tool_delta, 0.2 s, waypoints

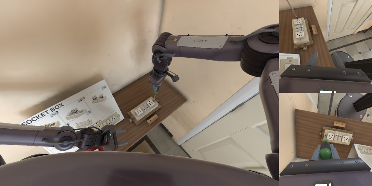R 101 566 413, 0 100 0, -61 0 -79, 29. L -79 659 155, 64 74 21, 27 4 -96, 49. Base. Head 4 57. Camera 771, 0 84 55, 100 0 0

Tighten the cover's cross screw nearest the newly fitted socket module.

R501500502500500607471 L500500500500500499500 B500500499
